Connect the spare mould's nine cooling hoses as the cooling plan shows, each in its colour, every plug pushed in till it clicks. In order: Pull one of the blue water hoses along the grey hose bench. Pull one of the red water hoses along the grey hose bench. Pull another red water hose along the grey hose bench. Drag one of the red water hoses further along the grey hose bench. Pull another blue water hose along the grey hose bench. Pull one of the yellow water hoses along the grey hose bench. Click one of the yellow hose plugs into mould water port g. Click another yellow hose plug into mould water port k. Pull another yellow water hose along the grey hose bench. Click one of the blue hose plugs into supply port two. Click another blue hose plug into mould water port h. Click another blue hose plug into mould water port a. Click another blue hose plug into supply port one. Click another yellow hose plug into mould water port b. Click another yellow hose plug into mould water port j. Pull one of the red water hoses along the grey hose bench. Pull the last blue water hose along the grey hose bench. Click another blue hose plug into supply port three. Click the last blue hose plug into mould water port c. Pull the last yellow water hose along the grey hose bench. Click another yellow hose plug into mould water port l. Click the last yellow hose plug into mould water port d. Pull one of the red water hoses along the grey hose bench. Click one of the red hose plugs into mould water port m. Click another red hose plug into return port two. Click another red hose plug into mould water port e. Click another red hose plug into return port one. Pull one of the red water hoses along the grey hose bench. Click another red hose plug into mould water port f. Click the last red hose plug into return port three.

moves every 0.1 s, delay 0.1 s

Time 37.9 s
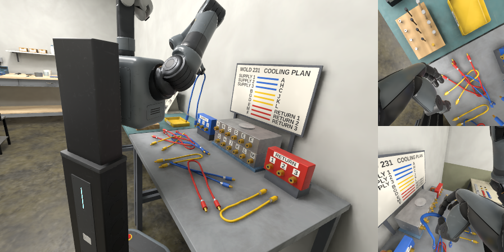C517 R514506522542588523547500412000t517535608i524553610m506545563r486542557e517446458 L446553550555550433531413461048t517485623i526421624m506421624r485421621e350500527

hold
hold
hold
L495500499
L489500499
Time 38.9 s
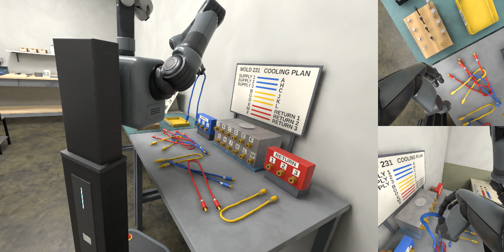C517 R514506522542588523547500412000t517535608i524553610m506545563r486542557e517446458 L432553548555550433531413461048t517485623i526421624m506421624r485421621e340493516

L486500499
L494500500
L499500500
hold
hold
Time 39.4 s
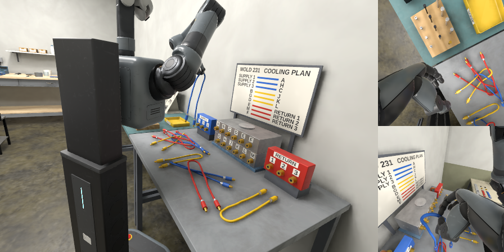C517 R514506522542588523547500412000t517535608i524553610m506545563r486542557e517446458 L427553547556549433532413462048t517485623i526421624m506421624r485421621e339492514

hold
R499500500500499500500
R498500501500498500500
R497500501500496501500
R496500501500495501500
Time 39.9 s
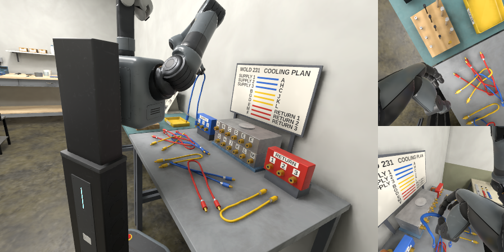C517 R514506522542588524549500413000t517535608i524553610m506545563r486542557e517446458 L427553547555550433532413462048t517485623i526421624m506421624r485421621e339492514

R495501502500493501500
R493501502500491501500
R491501503500488502500
R490502504500486502500
R488502504500485502500
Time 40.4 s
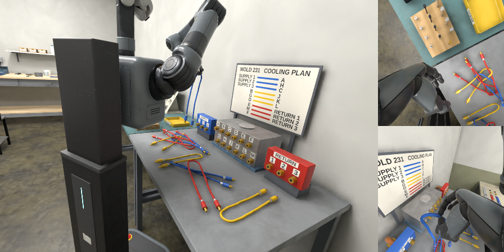C517 R509507524534589530564502423000t517535608i524553610m506545563r486542557e517445456 L427553547555549433532413462048t517485623i526421624m506421624r485421621e339492514

R487502504501483502500
R487502505501482503500
R487502505500482503500
R486503505500482502500e502497493
R486503506500481502500e503497493
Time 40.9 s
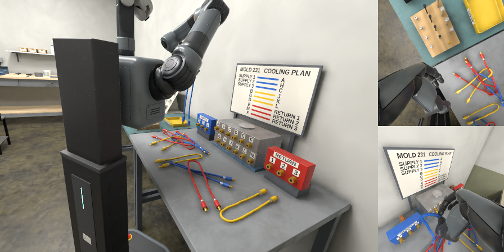C517 R502508527519590540585505448000t517535608i524553610m506545563r486542557e519444452 L427553547555550433532413462048t517485623i526421624m506421624r485421621e339492514

R486502506500481503500e506500494
R487502506500482503500e507501494
R487503506499482503500
R487503506499482502500
R487502506499482502500
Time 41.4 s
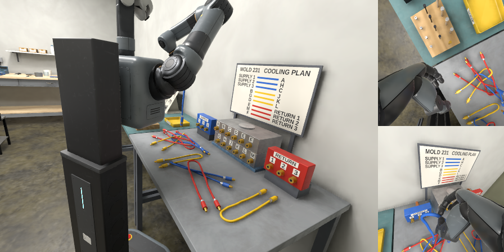C517 R493510530500591542598509481000t517535608i524553610m506545563r486542557e523444450 L427553547555550433532413462048t517485623i526421624m506421624r485421621e339492514

R487502507499481502500
R486502507499481503500
R486502506499482503500
R487503506499482502500
R487502507499482502500
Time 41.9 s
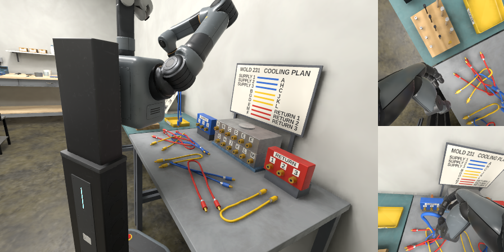C517 R485512533482591537598512516000t517535608i524553610m506545563r486542557e528447449 L427553547555550433532413462048t517485623i526421624m506421624r485421621e339492514

R486502507498482502500e506504500
R486502507498482502500
R486502508499482501500
R486503508499481501500
R486503508498481502500
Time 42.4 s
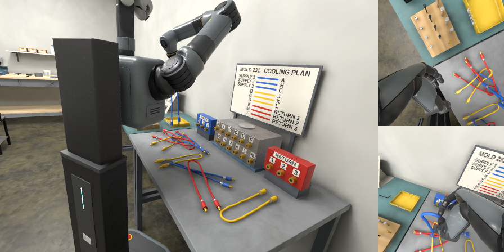C517 R476513537469592525586515548000t517535608i524553610m506545563r486542557e532451451 L426553547555550433532413462048t517485623i526421624m506421624r485421621e339492514

R486502507498482502500
R486502507498482501500
R486502507498482501500
R485502508498482501500
R485503508498482501500
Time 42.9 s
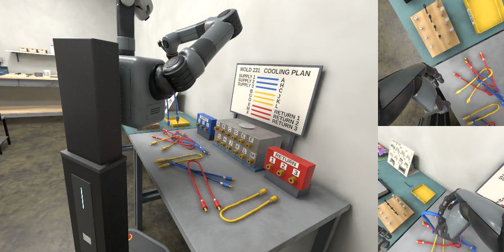C517 R468515540462592509564520574000t517535608i524553610m506545563r486542557e534457456 L427553547555550433532413462048t517485623i526421624m506421624r485421621e339492514

R485503508498481500500e500509512
R485503508498481500500
R484503507498482500500
R485502507498482500500
R485502508498482500500
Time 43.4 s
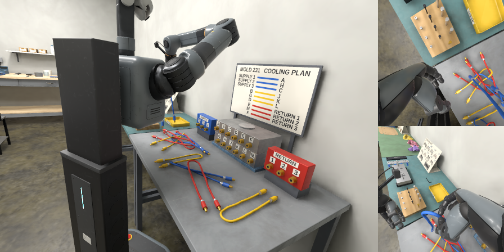C517 R459516543462592491534523591000t517535608i524553609m506545563r486542557e534463464 L427553547555550433532413462048t517485623i526421624m506421624r485421621e339492514

R485503508498482500500
R485504507498482500500
R484504506498482500500
R484507503498482499500
R486512500498482499500
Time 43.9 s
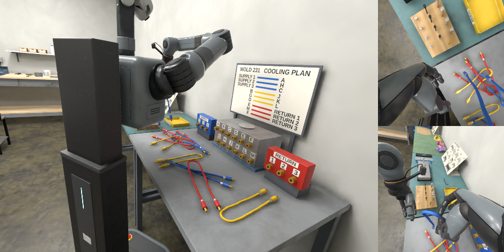C517 R450518546469592475501527596000t517535608i524553609m506545563r486542557e530471474 L427553547555550433532413462048t517485623i526421624m506421624r485421621e339492514

R488520492499483499500
R492529484500486498500e503510503
R498535476501491498500e509506496
R503537471502496498500
R505538468502499498500
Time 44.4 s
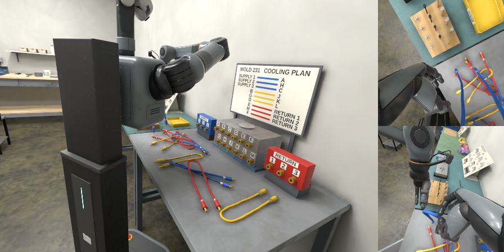C517 R447533538480593468478528593000t517535608i524553609m506545563r486542557e533476474 L426553547555549433532413462048t517485623i526421624m506421624r485421621e339492514

R506537467502500497500
R506536466502499496500
R506535465503499496500
R506533464503499496500
R506531463503499496500e503491491
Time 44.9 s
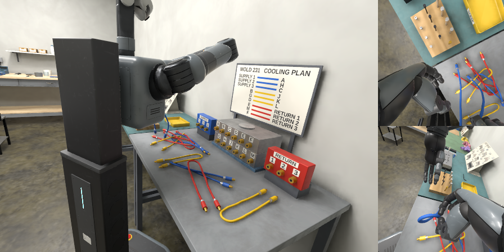C517 R451553520486595473478524595000t517535608i524553610m506545563r486542557e539476468 L426553547555549433532413462048t517485623i526421624m506421624r485421621e339492514

R506531462504499495500
R506532463505499495500
R506534466505499496500
R506537468505499496500
R505540470505499495500
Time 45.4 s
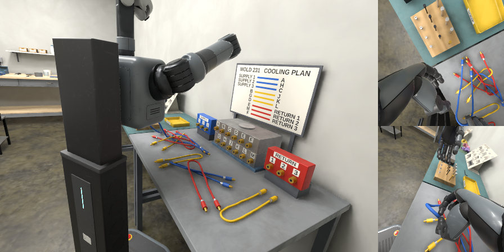C517 R456572500493598482477516596000t517535608i524553610m506545563r486542556e538475468 L426553547555549433532413462048t517485623i526421624m506421624r485421621e339492514

R504541473506499496500
R504542475506500496500
R504542476506500497500
R503540479506499498500
R503536481505500498500
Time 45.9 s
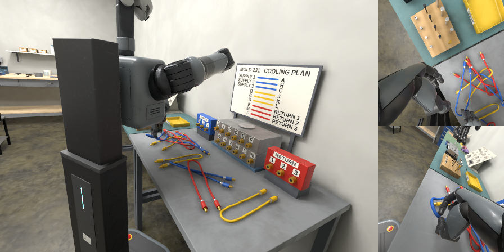C517 R459595486499600492477507597000t517535608i524553610m506545563r486542556e536494478 L426553547555550433532413462048t517485623i526421624m506421624r485421621e339492514

R503531482504500499500
R503526484504500499500
R503519485503500499500e495522504
R502511486e482502515
R502506490501500500500e475490517
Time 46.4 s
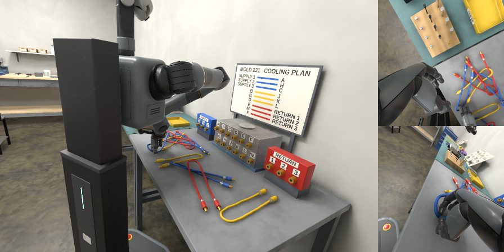C517 R461609478500600499477501597000t517535608i524553610m506545563r486542556e531507483 L427553547555550433532413462048t517485623i526421624m506421624r485421621e339492514

R501503495e478490514
R501501498e488494507
hold
R501500499
hold
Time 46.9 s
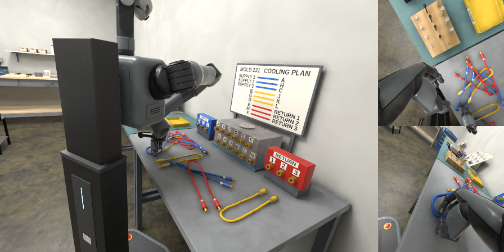C517 R461611476500600500477500597000t517535608i524553610m506545563r486542556e525504486 L426553547555549433532413462048t517485623i526421624m506421624r485421621e339492514

hold
Rt503518492i499484490m500500501r500500501
Rt501501505i500503506m500499505r500499505
Rt500477513i502528513m500498508r500497507
Rt500471512i503536512m500500506r500499506
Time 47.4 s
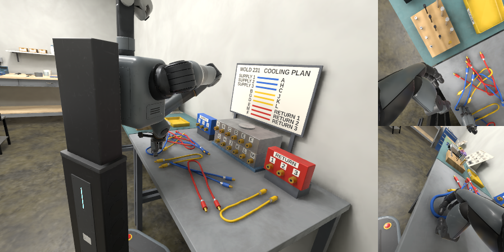C517 R461610476500600500477500597000t517535611i524554613m506544566r487542559e525503486 L426553547555550433532413462048t517485623i526421624m506421624r485421621e339491514

Rt500466510i503540509m500500506r500500506
Rt500466504i503537503m500500505r500500504
Rt500468501i503532500
Rt500469499i502522498
R503511496t500470498i500497500
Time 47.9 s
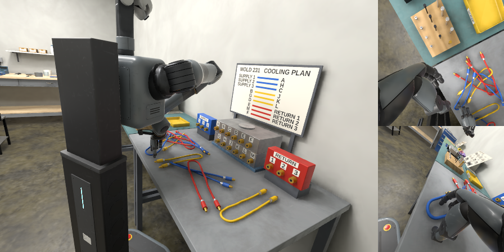C517 R461608477499600500477500597043t518513622i529602622m506543575r487540567e526500486 L426553547555549433532413462048t517485623i526421624m506421624r485421621e339492514

R503510494t500472497i499487502
R502507496t499482496i499485501
R502503497t499517499i498482504m500500499r500500499e504508498
R501501499t499529500i498478504m500500497r500500497e509506495
R500499499t500526498i499483503e508505495
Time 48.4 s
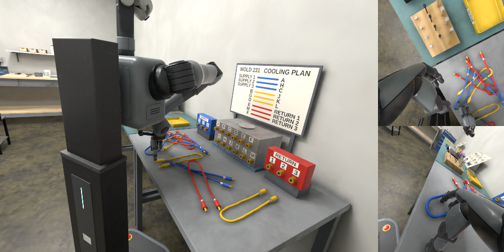C517 R461608477499600501477499597061t517493620i528598623m506544575r487540566e528503485 L426553547555550433532413462048t517485623i526421624m506421624r485421621e339492514

R501501499t500513498i499489502m500500497r500500497e505503497
R501502498t500495502i500499499m500500502r500500502e503503498
Rt500491503i500500498r500500503e500501500
Rt500493503
hold
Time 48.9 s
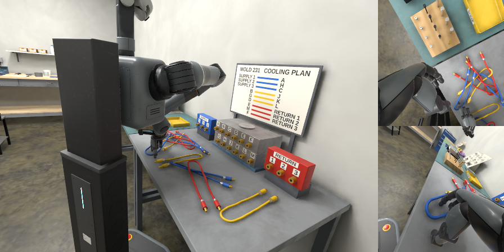C517 R461607476499600501477499597045t517505621i528590623m506543574r487540566e529504484 L427553547555550433532413462048t517485623i526421624m506421624r485421621e339492514

hold
R500500501t500498500i500499499
R499495505498500500500t500503494i500493491
R499489511497500499500t500511485i499488486
R498482517496500499500t500511486i499489488
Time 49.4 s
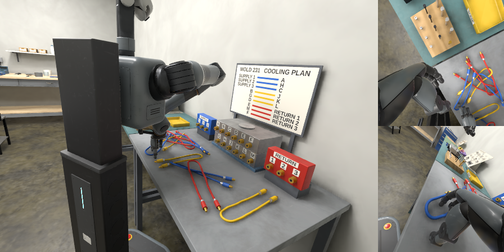C517 R461606478500600498477502597040t517507620i527583618m506544575r487540567e529499484 L427553547555550433532413462048t517485623i526421624m506421624r485421621e339492514

R497477521495501499500t500510491i499490494
R500474525495506499500t500509497i499490499
R503474526496510500500t500505499i499495500
R507477524498514500500t500503500i499496500
R509481521499517500500t500501500
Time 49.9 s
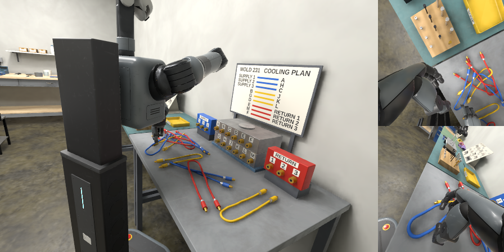C517 R461593490501600490488510599018t517522607i526569609m506544575r487540567e530483479 L426553547555549433532413462048t517485623i526421624m506421624r485421621e339492514

R510484519500518500500t500502500i500498500
R510485517500518500500t500503500
R510488514500518499500t500502499i500496499
R509490512501518499500t501509497i499490496m500500497r500500498
R509493509501518499500t500501500i500499500m500501500r500500501
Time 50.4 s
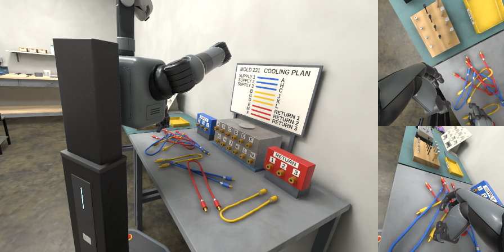C517 R466585500498599490522510597013t517525607i526565609m506544575r487540567e532480477 L427553547555550433532413462048t517485623i526421624m506421624r485421621e339492514

R509495508501518499500t500500501i501504501m500500501r500500501
R508496506501518499500r500500501
R508497505501518499500
R508498503501518499500
R508498503501518498500
